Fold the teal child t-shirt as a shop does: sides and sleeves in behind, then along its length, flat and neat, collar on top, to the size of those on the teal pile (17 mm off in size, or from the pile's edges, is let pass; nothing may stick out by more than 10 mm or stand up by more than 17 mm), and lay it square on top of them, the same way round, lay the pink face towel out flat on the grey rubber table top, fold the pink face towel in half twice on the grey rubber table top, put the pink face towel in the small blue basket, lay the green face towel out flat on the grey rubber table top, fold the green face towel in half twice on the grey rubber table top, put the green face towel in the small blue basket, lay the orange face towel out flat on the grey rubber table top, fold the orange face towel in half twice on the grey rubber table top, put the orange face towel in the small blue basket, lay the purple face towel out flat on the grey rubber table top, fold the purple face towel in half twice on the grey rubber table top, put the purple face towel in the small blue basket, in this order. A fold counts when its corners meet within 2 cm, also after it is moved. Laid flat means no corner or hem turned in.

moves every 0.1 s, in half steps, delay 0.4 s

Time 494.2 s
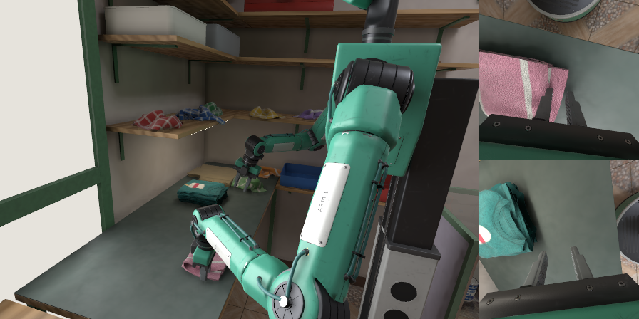C517 R512618532474596511589528463040e603565578 L485645424494598518476516404022e535584334

L502502506500500500497
L503502508
L504500505500500500497
L502500503
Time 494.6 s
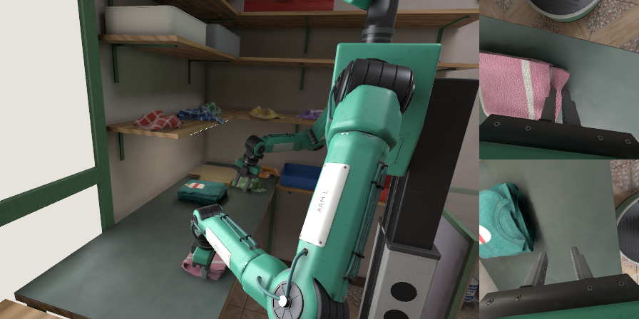C517 R511618532474596511589528463040e603565578 L485645424494598518475516405011e535584335

L503502500
hold
hold
L503502500
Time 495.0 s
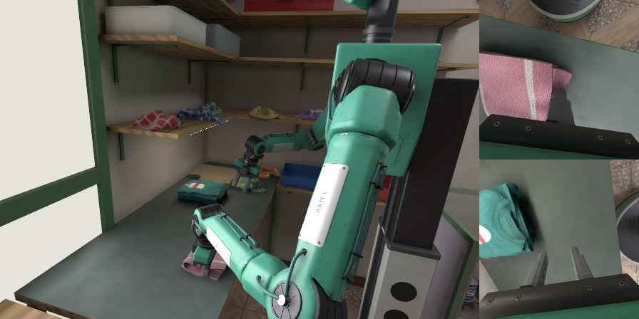C517 R511618532474596511589528463040e603565578 L485645426494598518475516404000e535584336

hold
L503504500
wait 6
L502488499
L502476499
L500470497500502500500
L502470496500508503507
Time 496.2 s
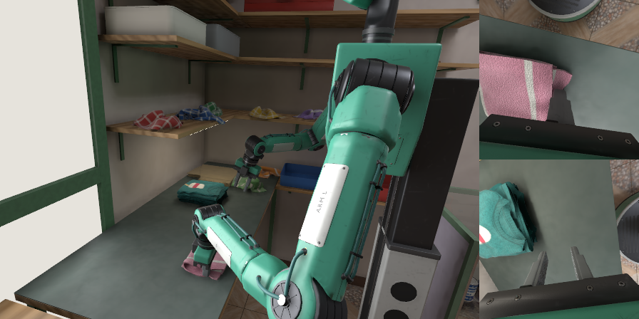C517 R512618532474596511589528463040e603565578 L485646426494598518475516404000e535585336

L504480495498520504500
L508490497495530504506
L509494495495534504500
L508494494495536504505
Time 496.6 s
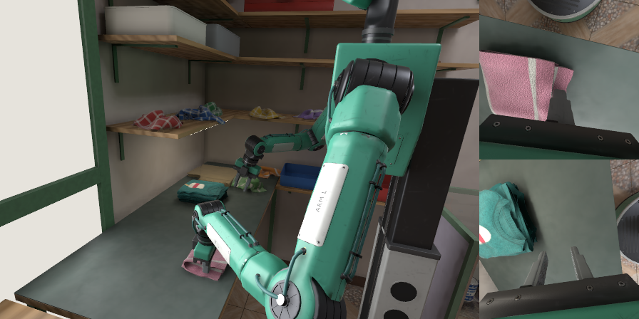C517 R511618532474596511589528463040e603565578 L485642426494598518475516405000e534584335

L511494494495536504500
L512496496496534505504
L511496494498534504500
L514496495497534502503
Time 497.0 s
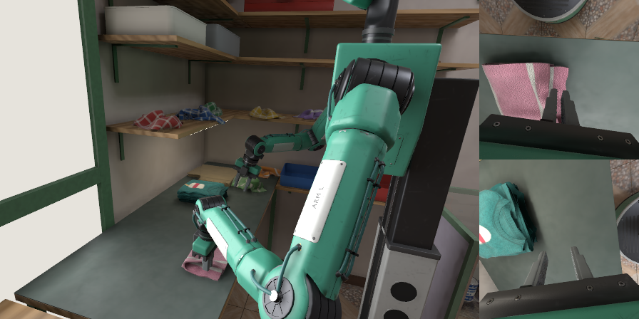C517 R511618532474596511589528463040e603565578 L486639425495599516456512411008e531581333

L512496496495534504500
L511498494495534504504
L511498494495534504500
L510498497496536505500
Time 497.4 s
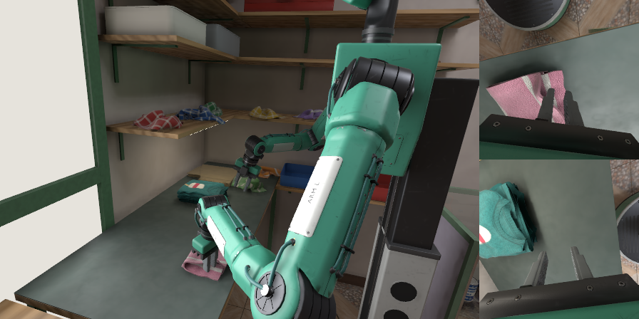C517 R511618532474596511589528463040e603565578 L488638424496599514433508426017e528578331

L510498497496536505500
L508498497496534505503
L508500497498534507500
L506500498499534506500
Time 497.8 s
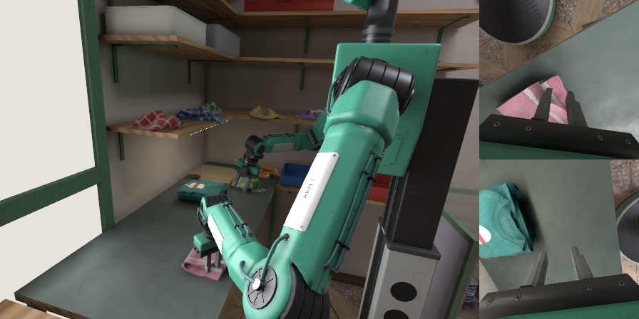C517 R511618532474596511589528463040e603565578 L491638423496599512416503446024e525575330

L506500498499534506500
L507500499501534507500
L507502499501534507500
L507502499499534506503
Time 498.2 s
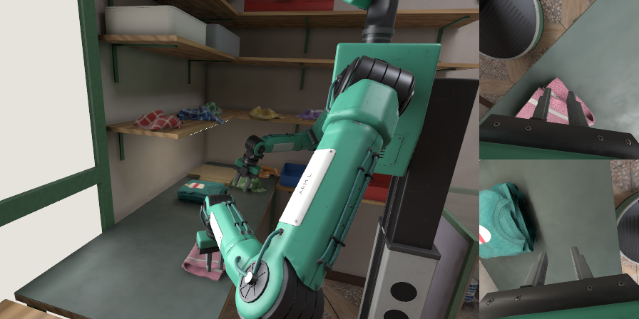C517 R511618532474596511589528463040e603565578 L492638423495599510405498470027e522573328

L504502499498534507500
L506502501501534507500
L504502499499526506500
L503500498500518503500
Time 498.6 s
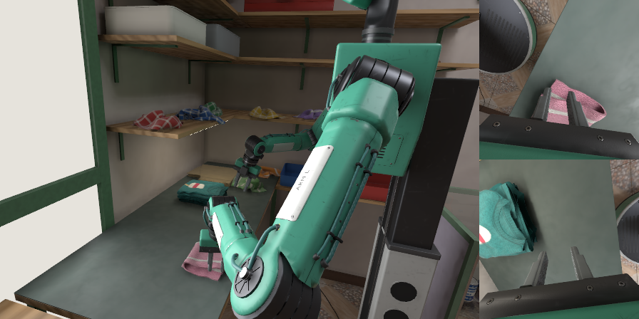C517 R511618532474596511589528463040e603565578 L493638422493599512400493496027e520570327

hold
L503500500500502500500
L503500500
hold
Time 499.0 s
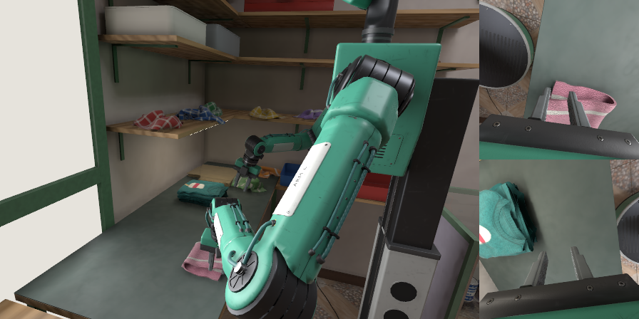C517 R511618532474596511589528463040e603565578 L494639423491599513403489520030e519569326

L502502499
L500518497497504502500
L499532496494508505500
L499522496
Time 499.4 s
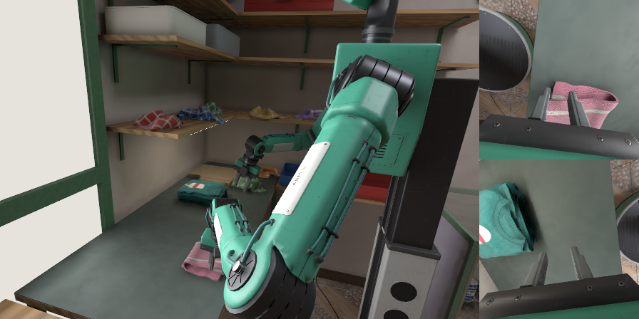C517 R511618532474596511589528463040e603565578 L494639423491599513403488523030e518568326

L500506497498502501500
hold
hold
L503500500
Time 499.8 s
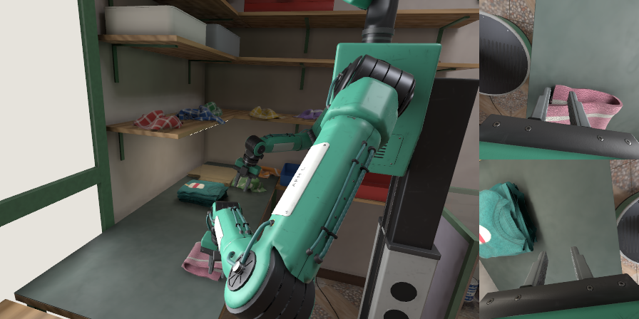C517 R511618532474596511589528463040e603565578 L494642422490599512404488526030e518569327

L503502500
L502504499
hold
L500502500
L501504502
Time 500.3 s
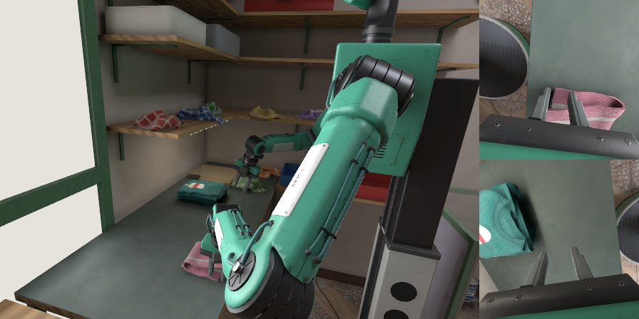C517 R511618532474596511589528463040e603565578 L494644422490599510405487527030e519570328

hold
L502502499
L502502499
hold
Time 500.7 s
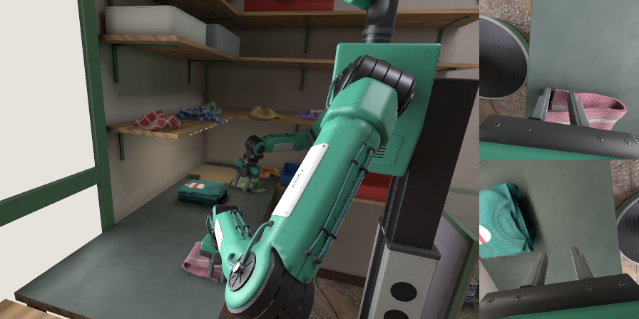C517 R511618532474596511589528463040e603565578 L494645422490599510405487527030e519570328

hold
L500502500500500500494
L497502500
L494502502500500500493
L491502502500500500493
L491502502
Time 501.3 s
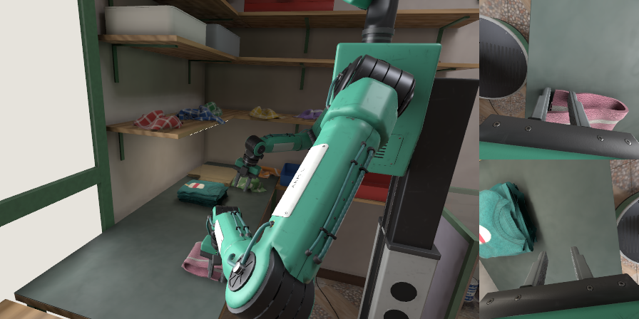C517 R511618532474596511589528463040e603565578 L494646422490599510405487527030e519570328

L491500502501500502493
L491500502
L493502501501500502495
L493502501
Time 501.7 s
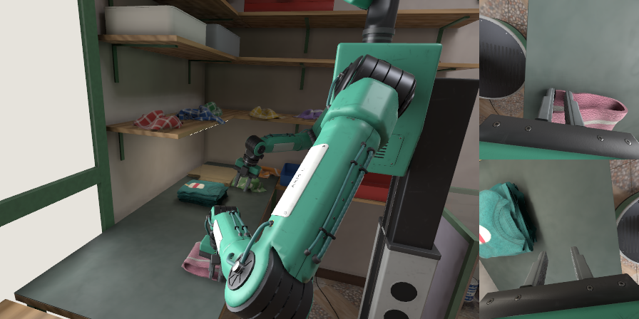C517 R512618532474596511589528463040e603565578 L493646422490599510405488528017e518570329

L493502501500498500497
hold
hold
L497504500500500503500
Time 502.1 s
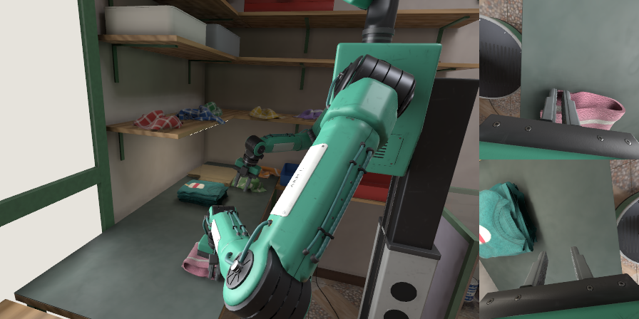C517 R511618532474596511589528463040e603565578 L492646423490599510405488528009e518570329

L497502500500500503497
hold
L497506500
hold
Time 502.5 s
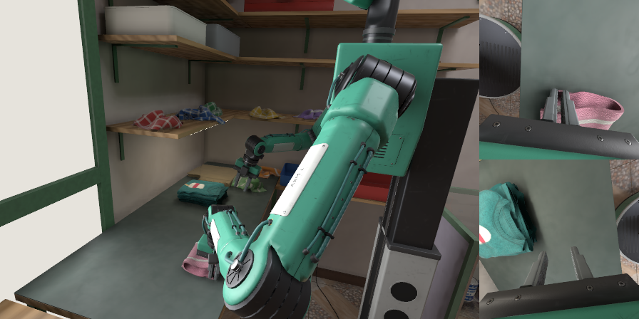C517 R512618532474596511589528463040e603565578 L491646423491599510404488527007e518570329

L500500500500504500500
L498490501501512502500
L501476504502522503500
L506462508502532503500
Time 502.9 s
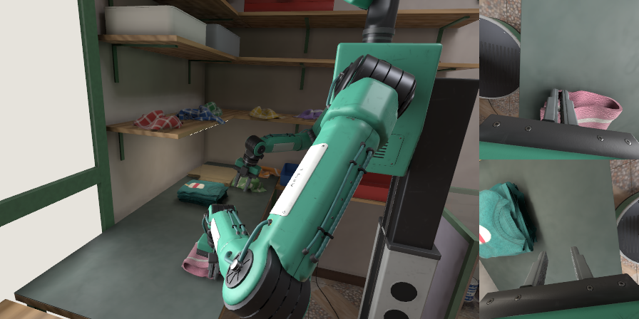C517 R512618532474596511589528463040e603565578 L491645423490599510405487527005e517570329

L507452512501536504500
L505450516502536506497
L506454521502536506500
L508456527501536507500
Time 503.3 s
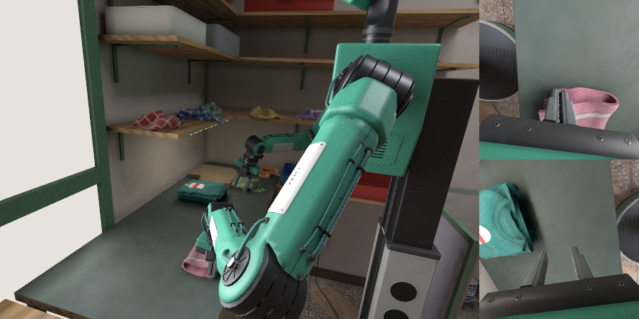C517 R511618532475596511589528463040e603565578 L490643423490599512408486536003e516568328

L510456533501536507504
L511460537501536507500
L512462541501536507500
L513464546501536507500
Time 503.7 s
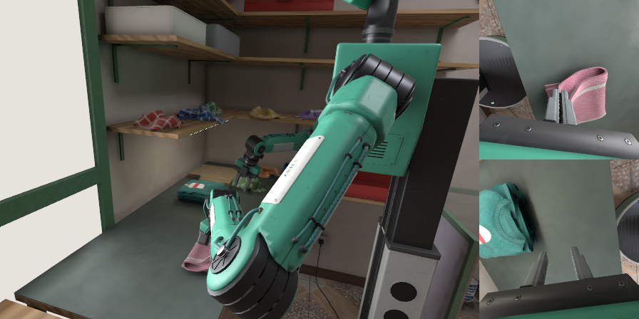C517 R512618532474596511589528463040e603565578 L492633427489598516421482559003e512564328

L514468547499536508500
L512474549499536508500
L515478552499534508500
L516480553497534510500
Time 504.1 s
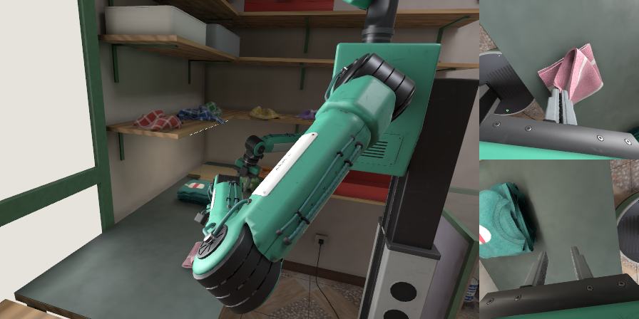C517 R511618532474596511589528463040e603565578 L494624435489598519441478578003e506563332

L517484555497536510500
L516488556497536510500
L516494556497534510500
L516498556495534509500
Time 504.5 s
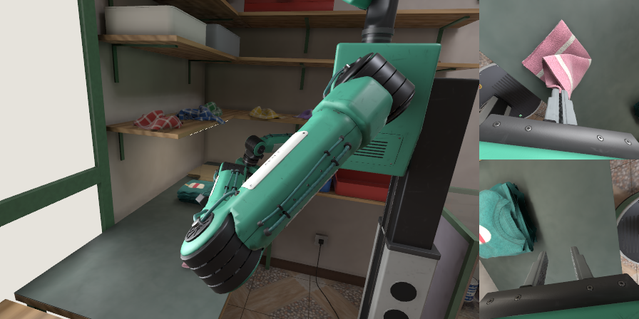C517 R511618532474596511589528463040e603565578 L496618446488597521466476591003e500563342

L515502555495534509500
L516504553496536511500
L517508551496536511500
L514512547493534511500
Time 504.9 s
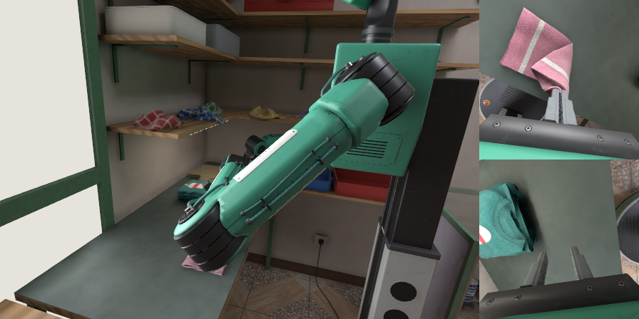C517 R511618532474596511589528463040e603565578 L500616459487597522493477597003e495564355

L514518545493534511500
L513522543493534511500
L514524540493534511500
L511526537492534509500
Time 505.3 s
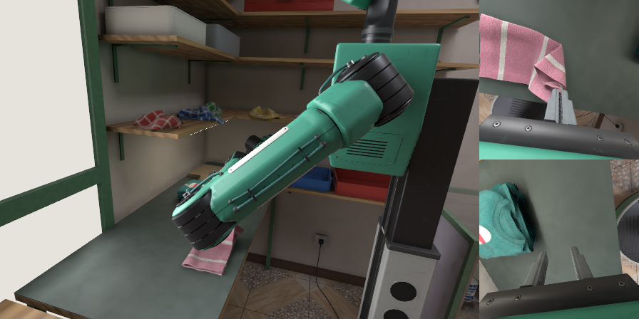C517 R511618532474596511589528463040e603565578 L503617471485597521521482596003e491564368

L510530533490534510500
L509534528490534510500
L507536522490534510500
L506538518492532509500
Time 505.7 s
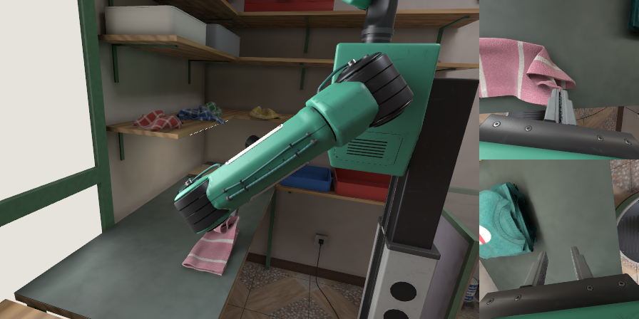C517 R512618532474596511589528463040e603565578 L505622481483597520546490588003e489564381

L507538512491532507500
L505540509489534509500
L503536508491530507500
L502526503492522506500
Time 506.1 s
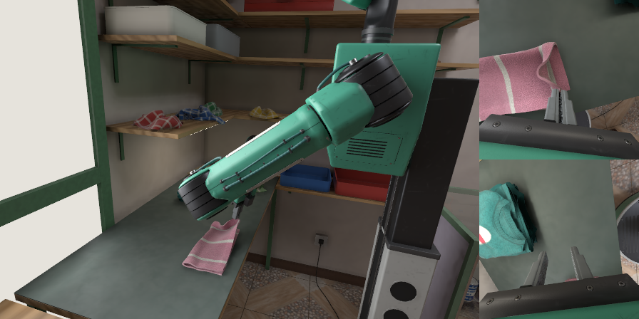C517 R512618532474596511589528463040e603565578 L507630488480597517568501574003e489562392

L502514499495514504500
L500506497
L502500496
hold
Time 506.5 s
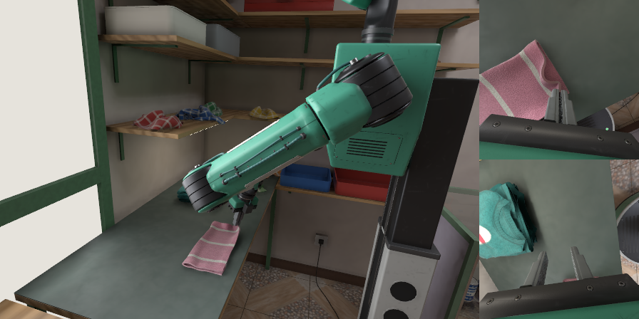C517 R512618532474596511589528463040e603565578 L507639490478597514583511555003e490562399

hold
hold
L499488498500502500500
L496474498501504502500
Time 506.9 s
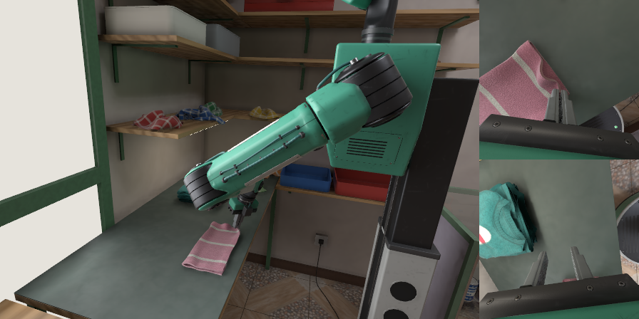C517 R512618532474596511589528463040e603565578 L508641491477597513586513549003e490562400

L492462499501504502500
L487458500498506501500
L481456502498506501500
L477458503498506501500
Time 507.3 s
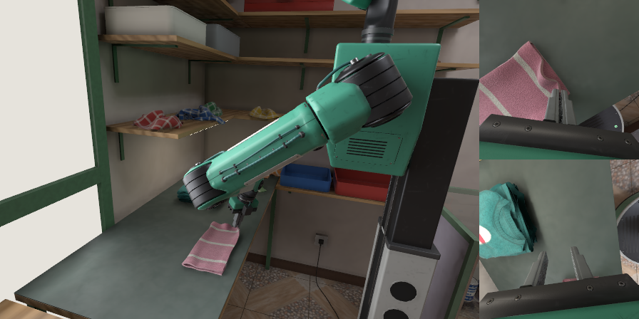C517 R512618532474596511589528463040e603565578 L507640491477596514586513549003e490561400

L468458505498506501500
L461460508498506501500
L461464508498506501500
L468472507498508501500
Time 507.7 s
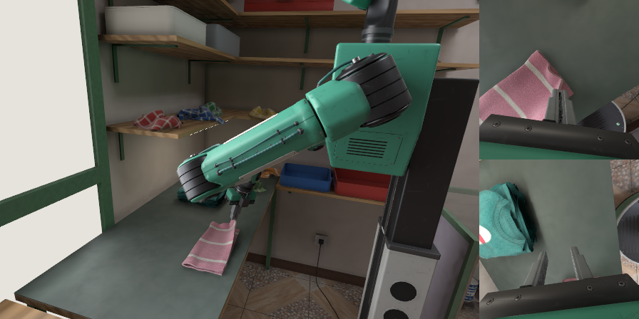C517 R512618532474596511589528463040e603565578 L505632491477596514588514546003e486556399

L485488504500510503500
L501504502499510506500
L521522501499512508500
L534534501499516511500
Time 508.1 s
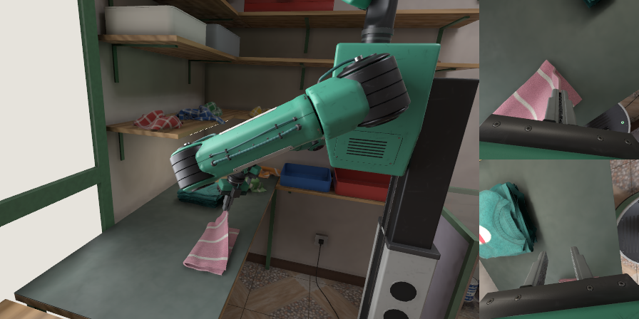C517 R511618532474596511589528463040e603565578 L496623493477596514590516541003e482550399

L537536499499514511500
L535534496499512511500
L534532494499512511500
L531532494499512511500
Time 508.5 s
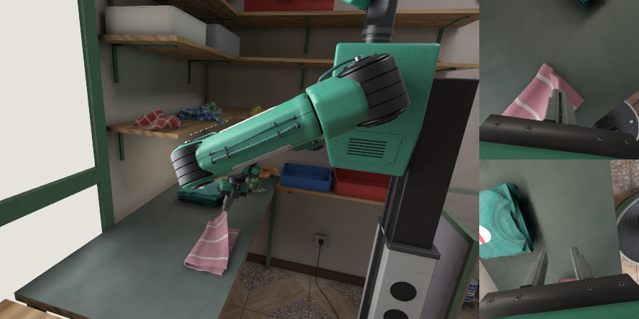C517 R512618532474596511589528463040e603565578 L497626494474595515592520532003e482549401

L526532495499512511500
L525534496499512511500
L518528496499510508500
L512520496499506506500
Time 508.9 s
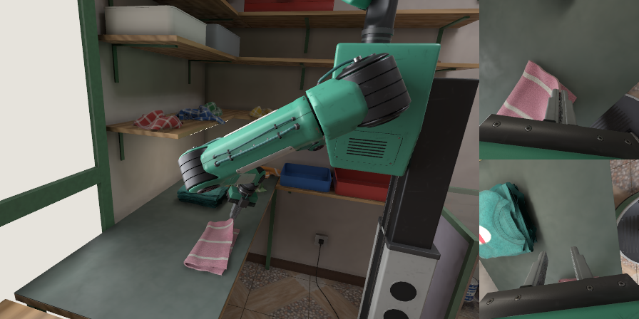C517 R512618532474596511589528463040e603565578 L504633494468593516593528524003e485553405

hold
hold
hold
hold
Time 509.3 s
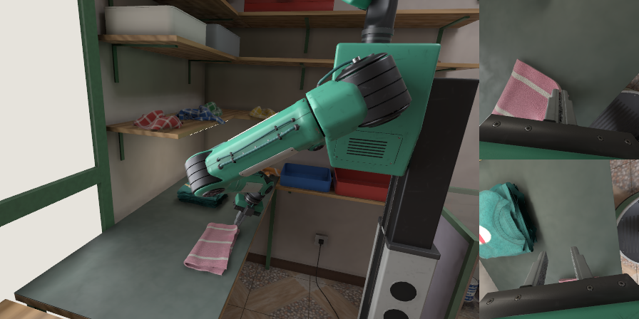C517 R512618532474596511589528463040e603565578 L508640493462591518592536515003e488557407

hold
L500500497
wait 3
L503494498498502501513
L506492495500502503517
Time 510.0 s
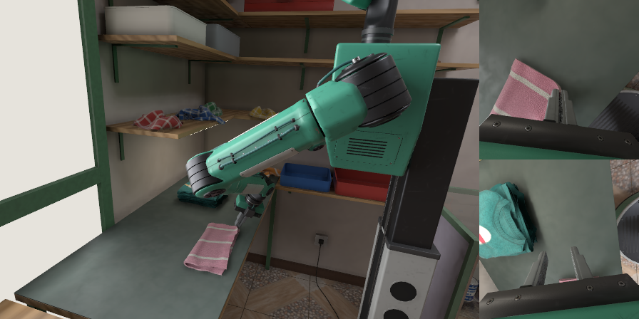C517 R512618532474596511589528463040e603565578 L509641493462591518592536515003e489557408

L515486493
L521478491499498498504
L511460489498492491500
L499448486498484484503
L490446480498480481500e482486471
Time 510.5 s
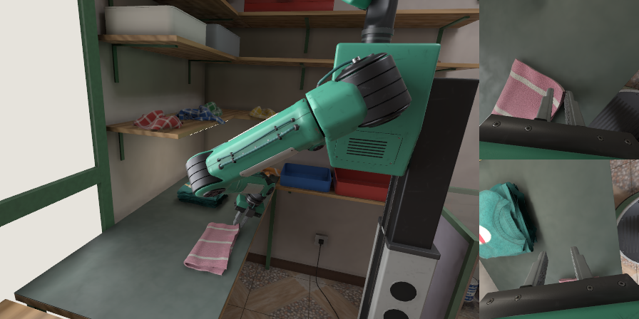C517 R512618532474596511589528463040e603565578 L509641493461590518592537514020e489557408

L485452474496478482500
L482464471496476482500
L479474470498472484503
L477480467496472485500
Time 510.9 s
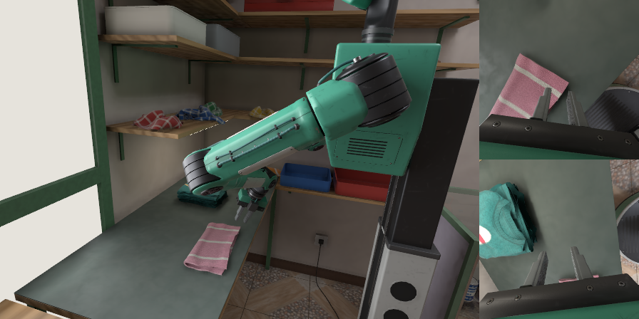C517 R512618532474596511589528463040e603565578 L512635491464592516593533518027e487555406

L475482464496472485500
L471484462496472485500
L468486459497472487503
L468486456497470487500
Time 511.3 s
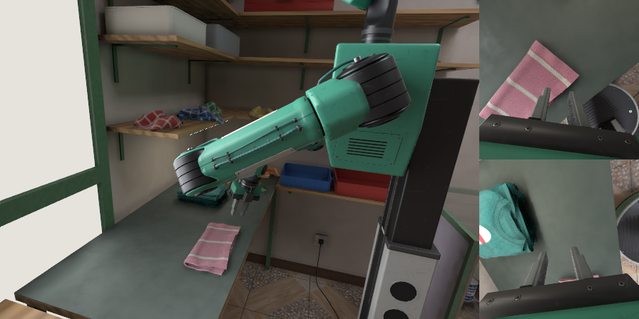C517 R511618532474596511589528463040e603565578 L507625485476597508591520536030e484553399

L467488455496472485500
L464490454496472485500
L462492451496472485503
L462494448496472485500
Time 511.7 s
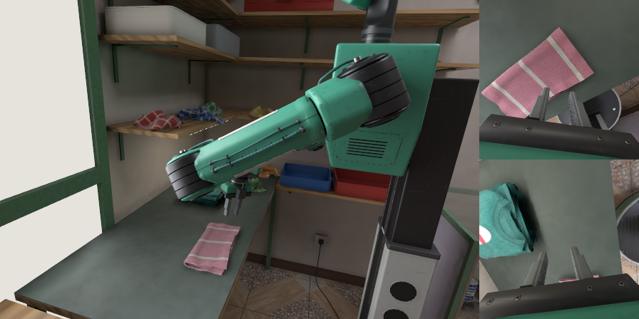C517 R512618532474596511589528463040e603565578 L501621477486599501583511555033e482552390

L462496448497472487500
L460500445500470487500
L455502442503470490500
L450504435502470493500
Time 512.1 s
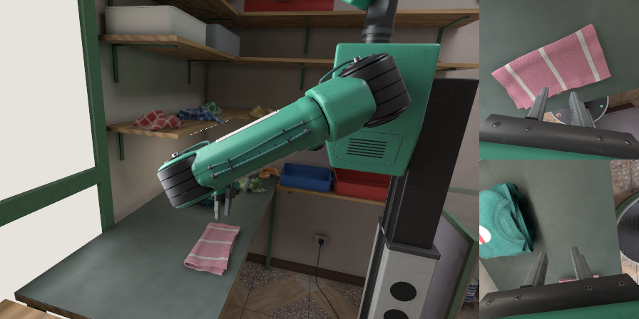C517 R512618532474596511589528463040e603565578 L493619468498600497570504571036e481550379

L447508432502470493503
L443510427502468493500
L445512426502470493500
L455510439502476496500
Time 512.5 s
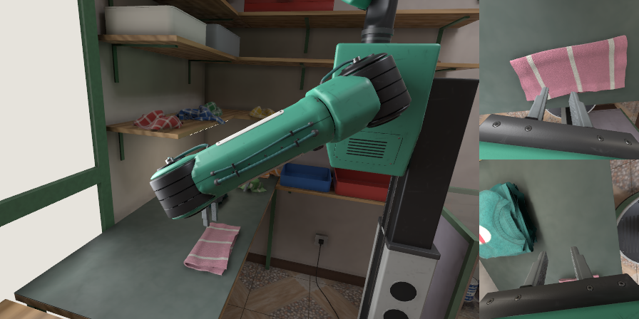C517 R512618532474596511589528463040e603565578 L484619456508600497553498585036e482549366

L470508458500484497500
L484502479499492498500
hold
hold
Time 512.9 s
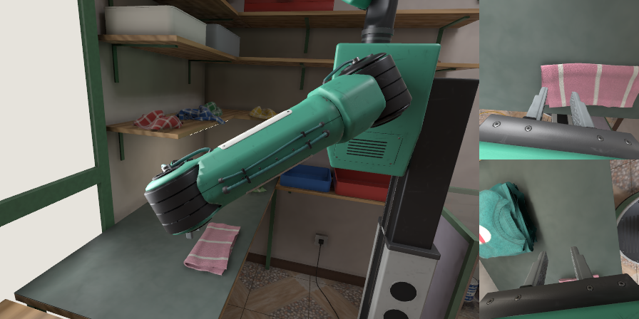C517 R511618532474596511589528463040e603565578 L472621441514599502531494595039e485548351

hold
hold
hold
L505500496 B500500499
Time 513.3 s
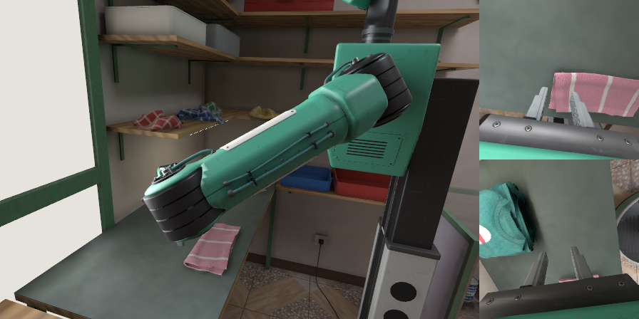C517 R511618532474596511589528463040e603565578 L467622435515599503524494597039e486547347

L507500489500498500500 B502500496
L511498481500496500500 B504500492
L513498475500496500500 B506500489
L514500466500494500500 B508501485
L519498460502492499500 B509501482
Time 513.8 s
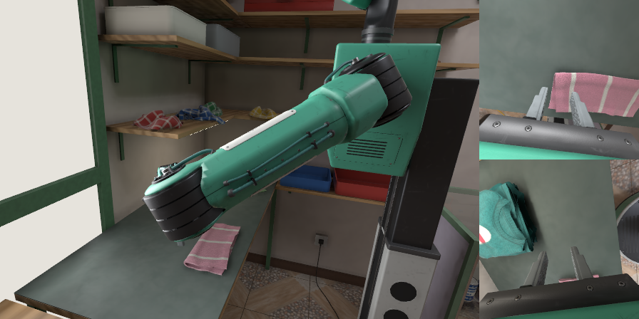C517 R512618532474596511589528463040e603565578 L467623435515599503524494597039e486547347

L522498457502492499500 B510500480
L524498456500492500500 B510500480
L522498457498492501500 B510501480
L521498458500494500500 B510501480
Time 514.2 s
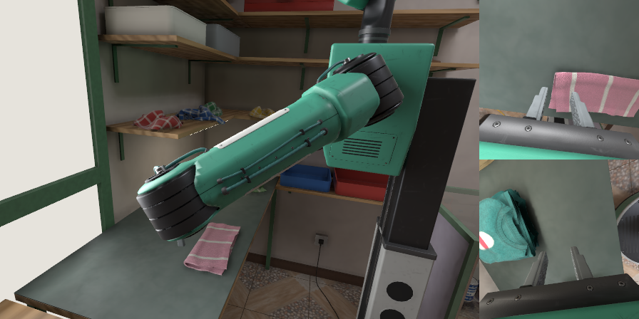C517 R512618535475596512588528461040e606565579 L467623435515599503524494597039e483546346

L519498460500494500500 B510500481
L516498465500494500500 B508500484
L515500473500494500500 B506500488
L512498480 B504500491
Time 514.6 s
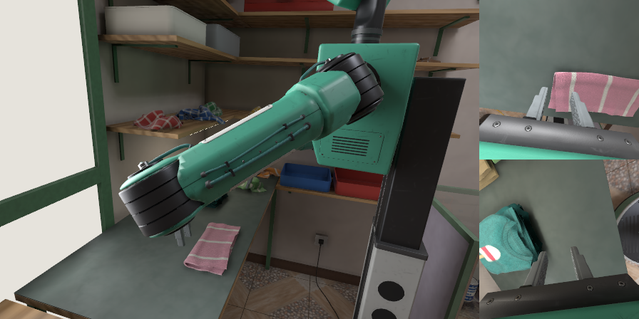C517 R514618542476596513585528456040e610565580 L467623435515599503523494597039e477544345

L509498488 B503500494
hold
hold
L500498500
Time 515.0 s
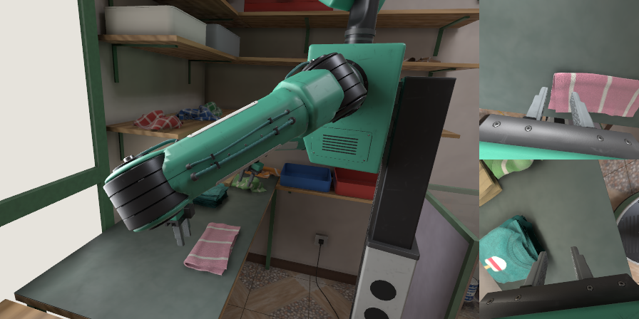C517 R516618548476596515582528451040e614565580 L467623436515599503524494597039e472542346

hold
hold
hold
Le494494505
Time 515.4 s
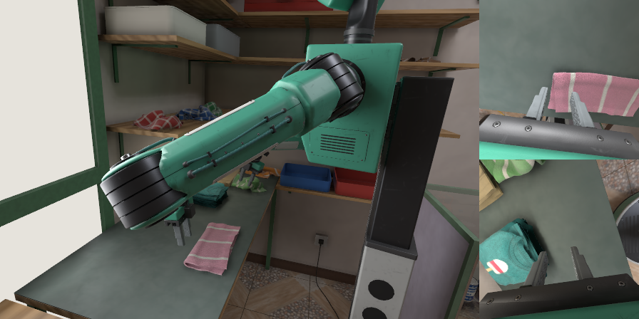C517 R517618549476596515582528450040e615565580 L467623436515599503524494597039e471542346

Le486480508
Le479468512
Le475462514
Le477462516
Le479464516
